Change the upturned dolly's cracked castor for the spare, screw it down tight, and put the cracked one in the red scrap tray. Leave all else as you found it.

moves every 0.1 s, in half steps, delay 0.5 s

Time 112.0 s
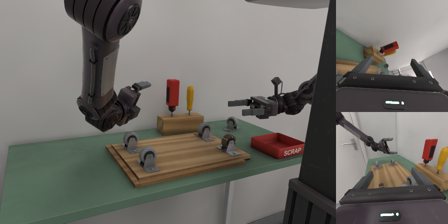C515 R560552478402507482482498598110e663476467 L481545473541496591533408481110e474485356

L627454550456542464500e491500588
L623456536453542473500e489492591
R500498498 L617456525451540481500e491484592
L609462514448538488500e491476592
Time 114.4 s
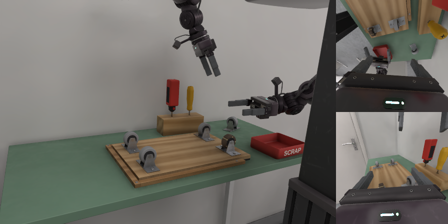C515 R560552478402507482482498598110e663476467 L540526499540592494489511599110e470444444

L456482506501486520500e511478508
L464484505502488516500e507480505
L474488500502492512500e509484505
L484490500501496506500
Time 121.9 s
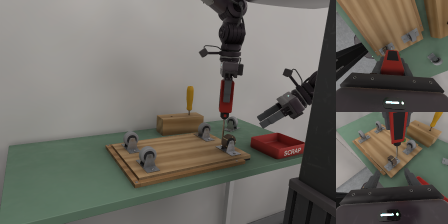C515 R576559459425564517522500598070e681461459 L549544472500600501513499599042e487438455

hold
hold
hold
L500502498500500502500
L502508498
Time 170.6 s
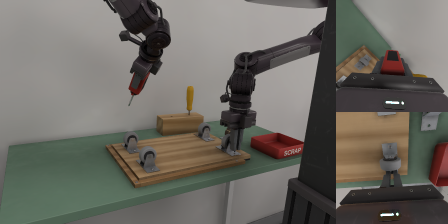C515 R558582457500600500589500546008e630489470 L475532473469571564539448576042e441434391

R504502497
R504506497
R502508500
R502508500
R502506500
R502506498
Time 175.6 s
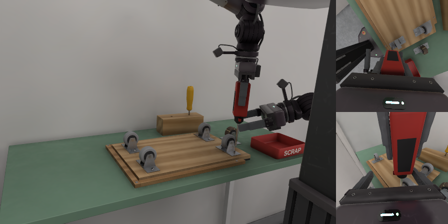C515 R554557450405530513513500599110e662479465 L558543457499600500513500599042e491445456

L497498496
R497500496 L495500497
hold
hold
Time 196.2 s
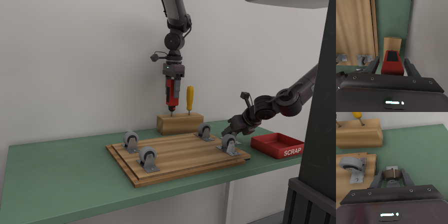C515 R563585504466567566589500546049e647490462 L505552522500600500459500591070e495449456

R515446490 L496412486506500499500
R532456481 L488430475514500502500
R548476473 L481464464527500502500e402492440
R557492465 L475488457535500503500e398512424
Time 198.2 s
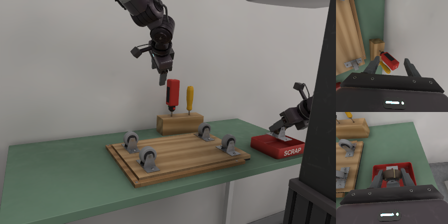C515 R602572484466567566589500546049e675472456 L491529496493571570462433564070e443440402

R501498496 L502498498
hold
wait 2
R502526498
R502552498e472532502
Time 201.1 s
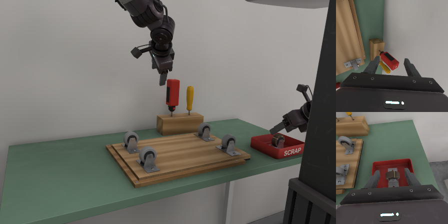C515 R603570481466567566589500545070e676471455 L491529496494571570462433564070e443440402

hold
hold
hold
hold
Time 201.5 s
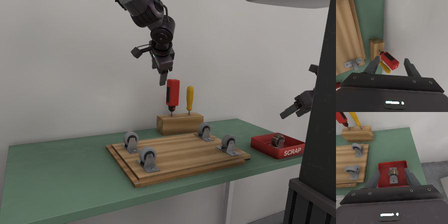C515 R607555473466567566589500546070e683463453 L491529496494571570462433564070e443440402

hold
hold
hold
hold
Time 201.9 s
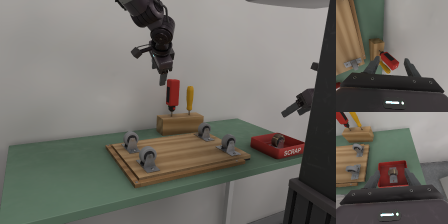C515 R607554473466567566589500546070e683462453 L491529496494571570462433564070e443440402

hold
hold
hold
hold
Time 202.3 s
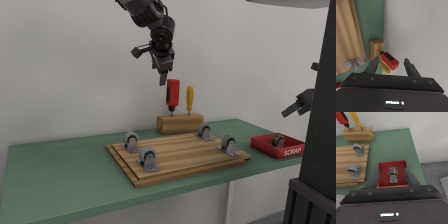C515 R607554473466567566589500546070e683462453 L491529496494571570462433564070e443440402

hold
hold
hold
hold
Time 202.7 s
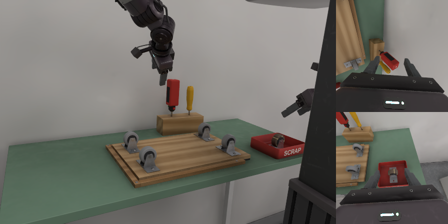C515 R607554473466567566589500546070e683462453 L491529496494571570462433564070e443440402

done
